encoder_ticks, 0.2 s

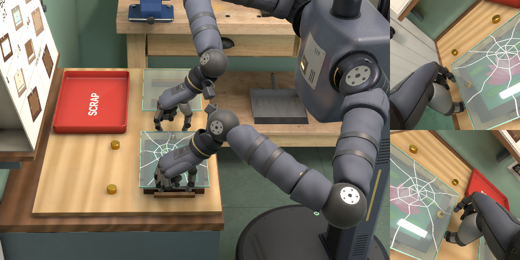R joints 107 11 -110 108 -116 80 -69, 502 23 54, 0 0 -100, 99 -15 0, 32, tips 15 14 124, 15 79 125, 6 43 75, -10 40 66, -22 39 60. L joints 54 60 -49 116 55 -77 39, 537 260 54, 0 0 -100, -99 15 0, 32, tips 15 -14 125, 15 -79 125, 6 -44 74, -10 -40 67, -22 -39 60. Torso joints 586. Base. Camera 755 1415 1092, -18 -79 -59, -98 20 3
3262,2172,796,3273,733,2955,1258,32,15,14,124,15,79,125,6,43,75,-10,40,66,-22,39,60,2661,2726,1493,3372,2668,1176,2497,32,15,-14,125,15,-79,125,6,-44,74,-10,-40,67,-22,-39,60,586,0,0,2048

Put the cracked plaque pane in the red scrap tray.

3260,2161,799,3261,736,2956,1257,32,15,14,124,15,79,125,6,43,75,-10,40,66,-21,39,60,2664,2717,1490,3376,2662,1168,2506,32,15,-14,124,15,-79,126,6,-43,75,-11,-40,66,-21,-40,59,586,0,0,2048
